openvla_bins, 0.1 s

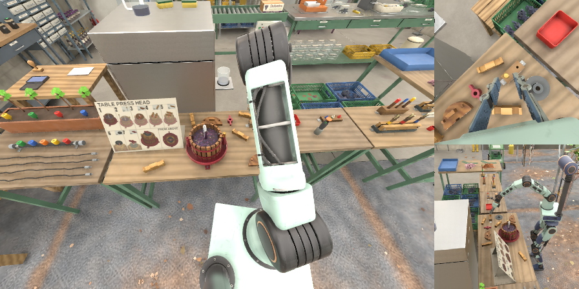R 233 -200 883, 17 23 96, 90 37 -25, 37. Base. Camera 1540, 0 -57 -82

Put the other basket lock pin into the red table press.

128 131 135 128 128 128 68 128 128 128
